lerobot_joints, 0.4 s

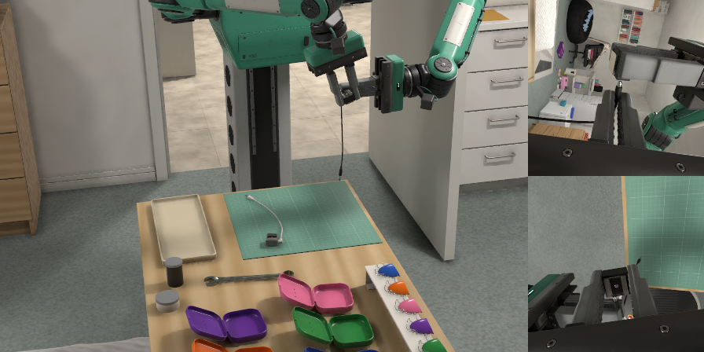R joints 108 14 -104 57 -59 81 40, 745 -44 285, 1 26 -96, 0 -96 -26, 25. L joints 105 23 -128 75 -135 -53 147, 702 -30 282, 0 -100 -1, 0 -1 100, 5. Torso joints 578. Camera 2251 -632 879, -87 24 -43, 28 96 -4
{"right_j1.pos": 108.0, "right_j2.pos": 14.0, "right_j3.pos": -104.2, "right_j4.pos": 57.1, "right_j5.pos": -59.2, "right_j6.pos": 80.8, "right_j7.pos": 40.3, "right_grip.pos": 22, "left_j1.pos": 105.1, "left_j2.pos": 22.7, "left_j3.pos": -128.0, "left_j4.pos": 75.2, "left_j5.pos": -135.1, "left_j6.pos": -52.6, "left_j7.pos": 146.9, "left_grip.pos": 5, "t1.pos": 578.3}

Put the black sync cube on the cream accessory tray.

{"right_j1.pos": 108.0, "right_j2.pos": 14.0, "right_j3.pos": -104.2, "right_j4.pos": 57.1, "right_j5.pos": -59.2, "right_j6.pos": 80.8, "right_j7.pos": 40.3, "right_grip.pos": 0, "left_j1.pos": 105.1, "left_j2.pos": 22.7, "left_j3.pos": -128.0, "left_j4.pos": 75.1, "left_j5.pos": -135.2, "left_j6.pos": -52.8, "left_j7.pos": 147.0, "left_grip.pos": 0, "t1.pos": 578.3}
